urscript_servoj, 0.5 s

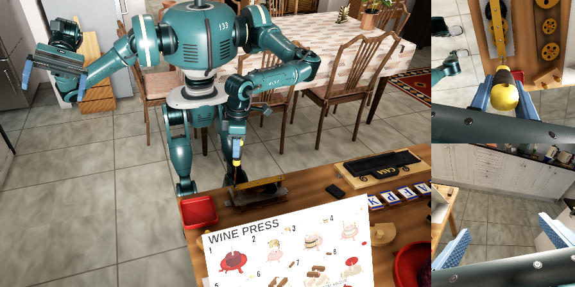R joints -1 60 50 132 -121 87 -5, 402 -468 474, 90 -17 -41, 3 -90 43, 110. L joints 84 10 -82 79 81 -95 -42, 489 -11 242, 2 -1 -100, 93 -35 3, 33. Torso joints 439. Base. Camera 1154 -261 816, -76 21 -61, 28 96 -1
servoj([-0.0219, 1.0524, 0.8744, 2.3095, -2.1079, 1.5175, -0.0932]) # right
rq_move(0) # right
servoj([1.4593, 0.1736, -1.4266, 1.3857, 1.4223, -1.6516, -0.7374]) # left
rq_move(179) # left
set_torso([0.439])
set_base([0.000, 0.000, 0.0000])

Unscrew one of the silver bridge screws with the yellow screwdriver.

servoj([-0.0183, 1.0599, 0.8723, 2.3066, -2.1050, 1.5186, -0.0892]) # right
servoj([1.4332, 0.1562, -1.3960, 1.3693, 1.3857, -1.6972, 0.3918]) # left
rq_move(255) # left
set_torso([0.437])
set_base([0.000, 0.000, 0.0001])
